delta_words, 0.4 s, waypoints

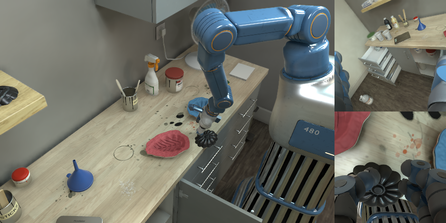R 154 850 876, -25 93 27, 32 -18 93, 24, tips 0 -25 116, 15 22 117, -15 22 117. L 521 421 440, -97 23 -7, 4 42 91, 115, tips 0 72 116, 15 -71 117, -15 -71 117. Camera 912, 1 66 75, 100 -1 0

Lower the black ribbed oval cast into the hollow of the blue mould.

R right 32 up 2 near 23 tipaway 8 ccw 31 tipright 5 open 52t500473500i500528500m500529500 L right 0
